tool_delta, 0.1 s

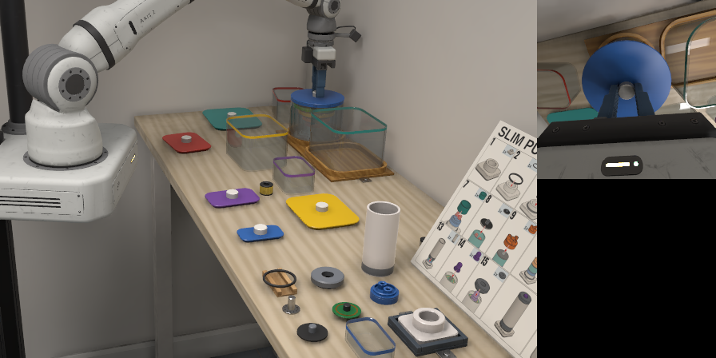R 147 538 1893, 0 100 0, 23 0 -97, 24. Base. Camera 671, 1 38 92, 100 -4 0

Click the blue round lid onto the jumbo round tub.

R503500497500499500476 B500500500
